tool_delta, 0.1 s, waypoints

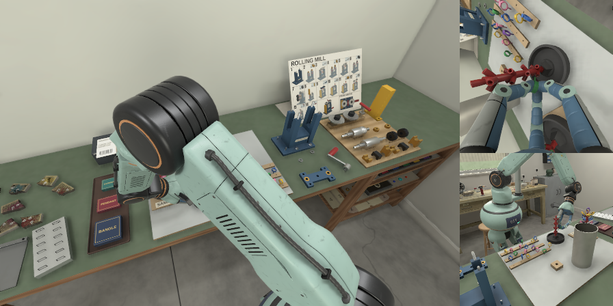R -126 652 437, 50 73 46, -71 65 -26, 1, tips 0 -9 146, 6 5 145, -7 6 145. Base. Camera 736, 0 73 69, 100 0 0

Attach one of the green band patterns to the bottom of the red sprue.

R501499499500500500499t500505498i495495497m505495497 B500499500
